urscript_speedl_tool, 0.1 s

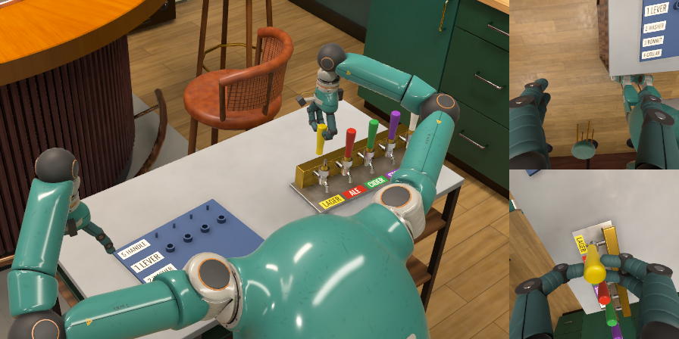R 221 1109 1569, -1 100 1, -35 -1 94, 18, tips 0 -19 129, 12 16 131, -12 16 131. L -322 1028 992, 1 100 0, 87 -1 50, 126, tips 0 75 145, 12 -74 147, -12 -74 147. Base. Camera 1335, 2 62 78, 100 -4 0

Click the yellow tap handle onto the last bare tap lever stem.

speedl(in_tool([-0.066, 0.004, 0.035, 0.00, 0.00, 0.00]), a=5) # right
rq_move(248) # right
set_thumb([0.000, 0.000, 0.000]) # right
set_index([0.000, 0.000, 0.000]) # right
set_middle([0.000, 0.000, 0.000]) # right
speedl(in_tool([0.000, 0.000, 0.000, 0.00, 0.00, 0.00]), a=5) # left
rq_move(0) # left
set_thumb([0.000, 0.000, 0.000]) # left
set_index([0.000, 0.000, 0.000]) # left
set_middle([0.000, 0.000, 0.000]) # left
set_base([0.000, 0.000, 0.00])
